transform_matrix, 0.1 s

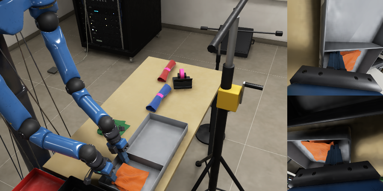R 621 -138 30, 25 27 -93, -97 2 -26, 2. L 620 -19 29, 39 -4 -92, 92 -2 39, 2. Base. Camera 1206 -812 1165, -40 69 -60, 89 46 -6
right matrix: 0.057 -0.965 0.255 0.621 -0.962 0.016 0.273 -0.138 -0.268 -0.261 -0.928 0.030; gripper: 0.002
left matrix: 0.030 0.920 0.390 0.620 0.999 -0.017 -0.038 -0.019 -0.028 0.391 -0.920 0.029; gripper: 0.002
base: 0.000 0.000 0.000

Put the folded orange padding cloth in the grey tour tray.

right matrix: 0.036 -0.982 0.184 0.619 -0.962 0.015 0.271 -0.138 -0.269 -0.187 -0.945 0.030; gripper: 0.000
left matrix: 0.024 0.946 0.324 0.617 0.999 -0.012 -0.039 -0.019 -0.033 0.324 -0.945 0.028; gripper: 0.000
